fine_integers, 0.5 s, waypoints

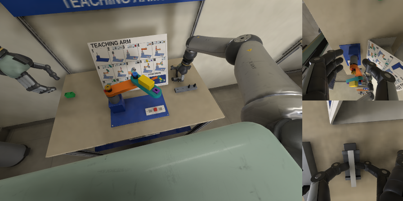R 649 -355 825, 0 15 -99, 100 -1 0, 9, tips 0 -15 130, 23 103 129, 0 11 131, -23 103 129. L 518 350 1112, -9 -39 -91, 98 -21 0, 48, tips 0 34 145, 23 -32 147, 0 -32 147, -23 -32 147. Base. Camera 121 -14 1482, 49 -11 -86, -22 -98 0
64924,-35476,82456,-21497,-21369,-1692,880,0,-1542,12966,2303,10277,12879,0,1108,13118,-2303,10293,12893,51763,34956,111225,22150,17829,-4663,4823,0,3408,14532,2303,-3187,14702,0,-3185,14682,-2303,-3183,14686,0,0,0

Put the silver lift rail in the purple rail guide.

64904,-35447,82579,-21496,-21367,-1685,0,0,-689,12361,2303,9344,13684,0,-295,12198,-2303,9351,13644,51763,34944,111223,22145,17825,-4669,4861,0,3476,14541,2303,-3200,14696,0,-3198,14677,-2303,-3195,14680,-2,3,2
